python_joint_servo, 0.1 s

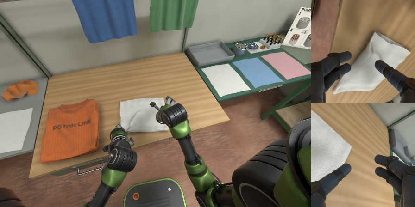R joints -19 -8 134 3 -96 59, 516 -140 943, 83 -26 -50, 25 -63 73, 40, tips 0 -29 145, 12 28 147, -12 28 146. L joints -43 -23 140 -50 -76 -115, 390 88 901, 44 -7 -90, 84 40 38, 39, tips 0 29 145, 12 -28 147, -12 -28 146. Torso joints 568. Base. Head -10 55. Camera 102 -12 1563, 56 -10 -82, -17 -98 0
right.servo_j([-0.333, -0.135, 2.347, 0.046, -1.669, 1.022])
right.gripper.move(0.040)
right.move_thumb(0.000, -0.029, 0.145)
right.move_index(0.012, 0.028, 0.147)
right.move_middle(-0.012, 0.028, 0.146)
left.servo_j([-0.758, -0.401, 2.451, -0.875, -1.332, -2.011])
left.gripper.move(0.039)
left.move_thumb(0.000, 0.029, 0.145)
left.move_index(0.012, -0.028, 0.147)
left.move_middle(-0.012, -0.028, 0.146)
torso.move(0.568)
base.move(0.000, 0.000, 0.000)
head.move(-0.175, 0.960)

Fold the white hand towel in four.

right.servo_j([-0.312, -0.104, 2.338, 0.121, -1.672, 1.206])
left.servo_j([-0.783, -0.376, 2.441, -0.876, -1.387, -1.984])
left.move_index(0.012, -0.027, 0.147)
head.move(-0.175, 0.959)
